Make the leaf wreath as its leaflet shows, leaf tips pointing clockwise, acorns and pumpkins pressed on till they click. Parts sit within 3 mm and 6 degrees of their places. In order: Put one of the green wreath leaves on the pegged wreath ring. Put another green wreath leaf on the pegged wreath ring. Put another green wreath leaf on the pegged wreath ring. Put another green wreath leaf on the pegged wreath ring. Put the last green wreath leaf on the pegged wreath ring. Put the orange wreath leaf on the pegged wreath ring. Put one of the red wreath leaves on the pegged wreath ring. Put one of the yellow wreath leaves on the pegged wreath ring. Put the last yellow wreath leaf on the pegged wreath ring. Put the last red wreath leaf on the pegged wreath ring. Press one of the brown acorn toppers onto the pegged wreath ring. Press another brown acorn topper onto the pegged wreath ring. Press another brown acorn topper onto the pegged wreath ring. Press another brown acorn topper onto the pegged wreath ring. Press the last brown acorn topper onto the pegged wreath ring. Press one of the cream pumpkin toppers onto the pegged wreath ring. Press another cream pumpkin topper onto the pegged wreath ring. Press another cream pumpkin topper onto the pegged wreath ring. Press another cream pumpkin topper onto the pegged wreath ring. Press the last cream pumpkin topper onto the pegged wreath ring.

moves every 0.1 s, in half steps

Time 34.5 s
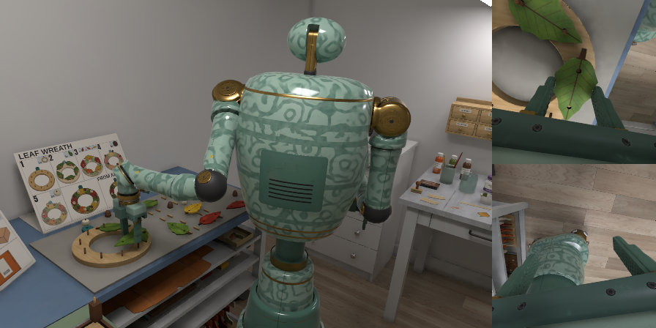C520 R616692606500600501597500475110e613637534 L418671522503600498580496440054e482608495

L500518484498500501500
hold
hold
hold
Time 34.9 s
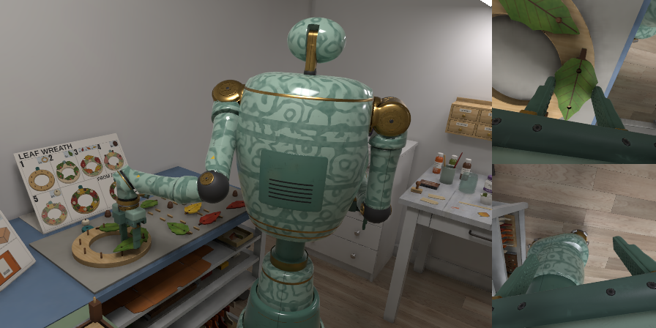C520 R616692606500600501597500475110e613637534 L418673520502600497580496440054e483609496

L502504500
L502508500
L502510500
L500512500
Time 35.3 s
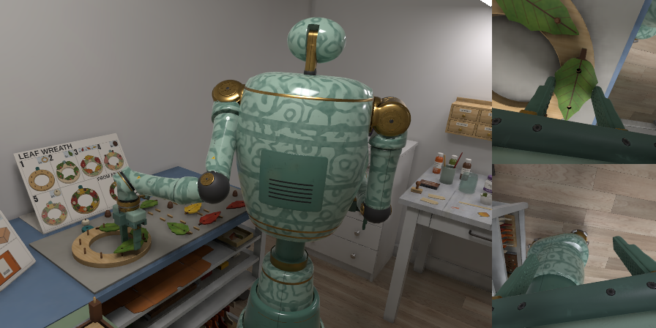C520 R616692606500600501597500475110e613637534 L418675520502600497580496440054e483609496

L500522500
L500528500
L500524500
L500514500
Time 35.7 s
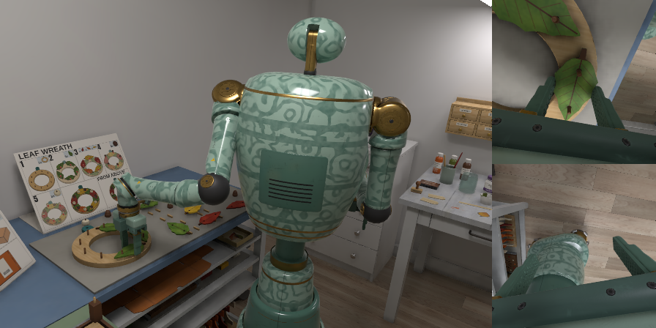C520 R616692606500600501597500475110e613637534 L418680520502600497580496440054e483611498

hold
hold
hold
L500502500500500500511
hold
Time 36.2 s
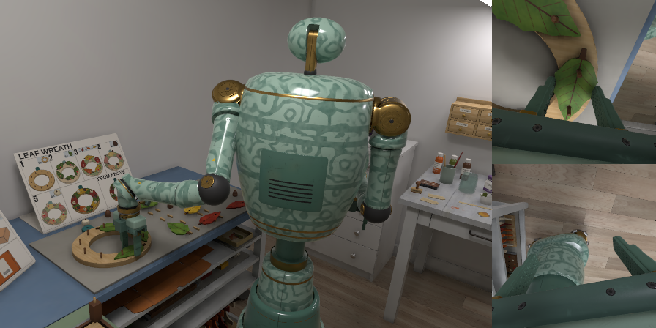C520 R616692606500600501597500475110e613637534 L418680520502600497580496440056e483611498

hold
hold
hold
hold
L501474502
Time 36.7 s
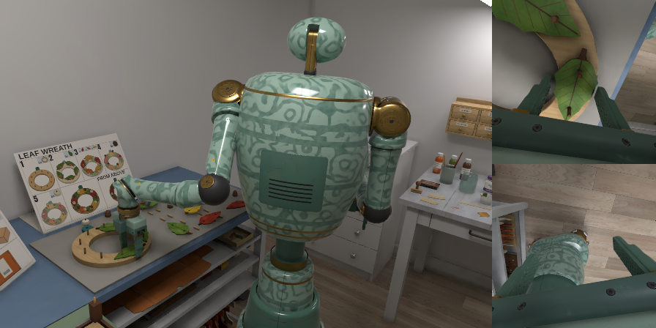C520 R616692606500600501597500475110e613637534 L418680520502600497580496440065e484611498

L506450508500496500500e503486486
L518444527502476500500
L531456552502454500500
L540470567500438500500
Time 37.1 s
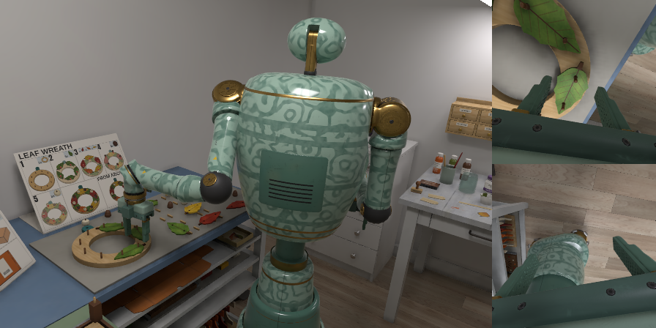C520 R616692606500600501597500475110e613637534 L422670527502600498591498458065e485609496

L545484572500432500500e514516511
L546494575501428502500e510514511
L548498575501428502500e501506506
L549500573500430500500e498510510
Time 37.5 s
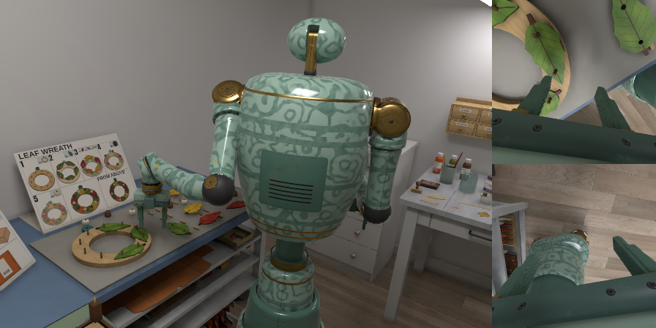C520 R616692606500600501597500475110e613637534 L432668542501600498600499508065e487611497

L549500573502430500500e491510510
L551504573502430500500e496518518
L551508572502430500500e497520522
L550518569502430500500e498524526
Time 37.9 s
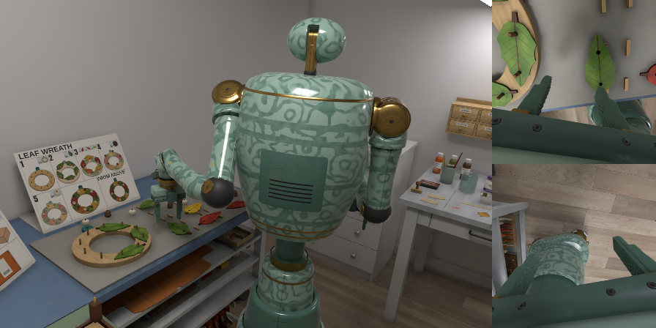C520 R616692606500600501597500475110e613637534 L442670557500600499583500555065e487615501

L545528562502432500500e496522524
L533538543502446499500e503520521
L519540525502466499500e503512513
L508526508500484500500e501504506
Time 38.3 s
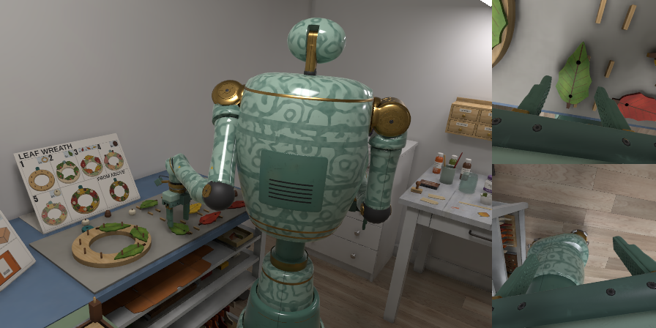C520 R616692606500600501597500475110e613637534 L449677565501600499561500580065e487619505

L501508502
L500500500
hold
L500500500505500497495
L499506496520500484500
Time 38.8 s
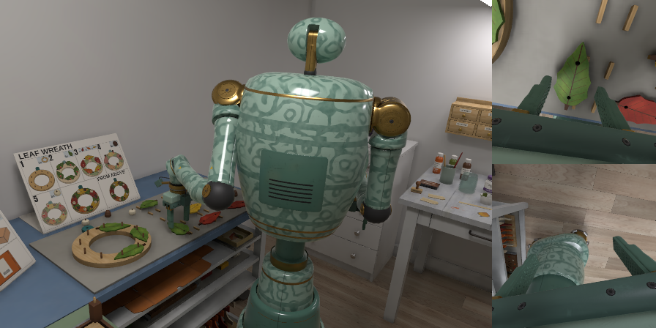C520 R616692606500600501597500475110e613637534 L449678566501600500560499580064e487619505

L497510493533500475500
L497512493527500482500
L500514500512500493500e498492491
L501514502e491494494
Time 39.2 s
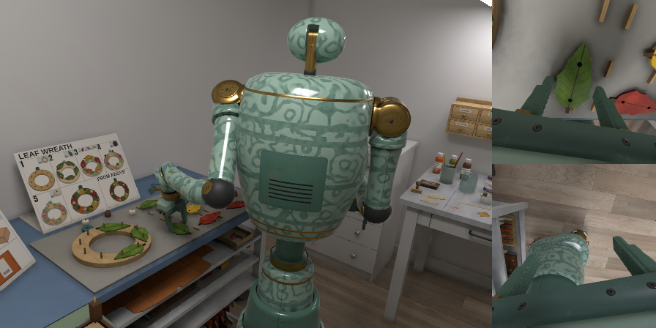C520 R616692606500600501597500475110e613637534 L448680565513598516558479578060e487615501

L501512502e489494495
L500508500e495496497
L500504500500500500460
L500502500500500500460
